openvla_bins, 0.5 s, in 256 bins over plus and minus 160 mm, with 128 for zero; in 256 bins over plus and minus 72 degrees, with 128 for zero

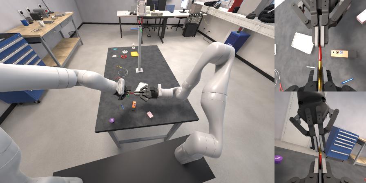R 1 12 713, -100 -1 3, 2 -93 37, 3. L -79 7 691, 42 19 89, -1 98 -21, 6. Camera 704, 0 -66 -75

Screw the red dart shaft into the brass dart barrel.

128 128 128 132 128 128 44 128 128 128 128 128 128 0
